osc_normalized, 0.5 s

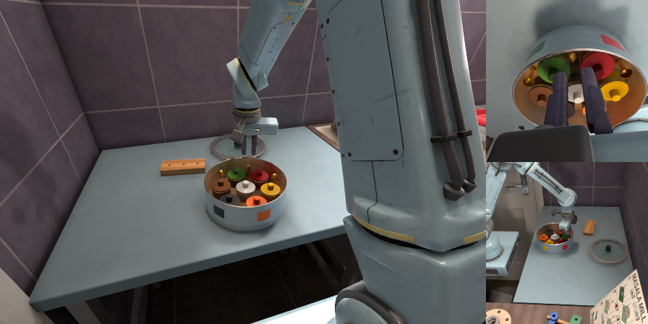R 521 32 108, 2 0 -100, -30 -96 0, 14. Camera 17 188 402, 81 -24 -53, -28 -96 0

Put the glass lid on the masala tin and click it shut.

[0.571, -0.039, -0.010, 0.012, 0.005, 0.075, -0.18]
